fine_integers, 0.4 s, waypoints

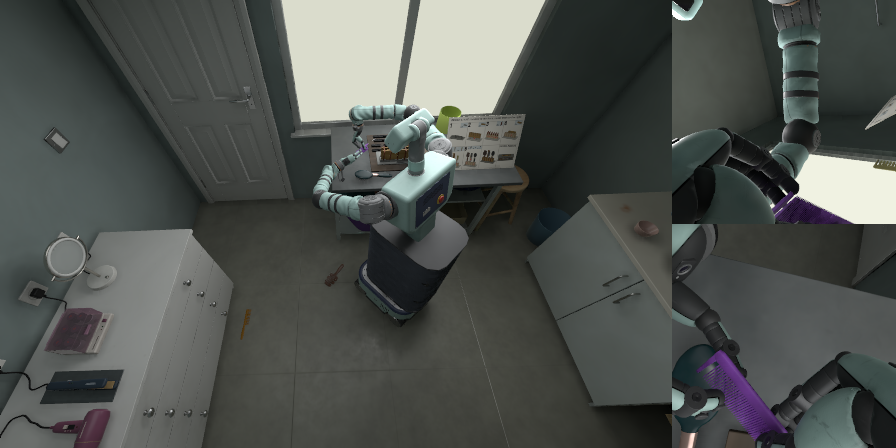R 518 -168 907, -74 -10 -67, 64 23 -74, 0, tips 14 31 104, 19 41 105, 4 41 105. L 502 -117 912, 13 -98 -15, 58 20 -79, 23, tips 12 -22 105, 17 -57 105, 3 -57 105. Base. Camera -330 784 1996, 44 -36 -82, -68 -73 -4
51844,-16776,90673,-14688,-19458,7694,0,1384,3081,10446,1868,4146,10533,402,4126,10545,50205,-11681,91210,5189,19968,-16449,2268,1244,-2167,10480,1736,-5705,10514,346,-5685,10504,0,0,0

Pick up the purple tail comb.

51844,-16785,90681,-14688,-19459,7692,56,1528,4289,10040,1750,3536,10313,412,3720,10343,50142,-11685,91181,5275,19981,-16309,1387,1244,-2767,10480,1736,-5305,10514,346,-5185,10504,0,1,4
